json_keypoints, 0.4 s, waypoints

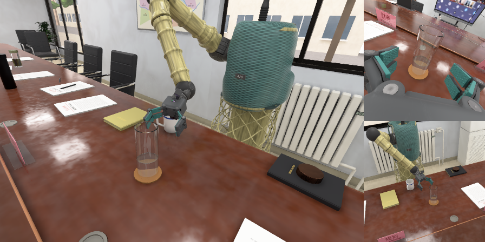R 824 5 139, 90 28 -34, 29 -96 0, 112. Camera 1218 418 459, -69 -56 -45, -65 76 5
{"arm": {"points": [716.4, -27.9, 180.0, 804.8, 68.5, 139.4, 843.7, -57.6, 139.0]}}

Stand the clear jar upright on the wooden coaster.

{"done": true}
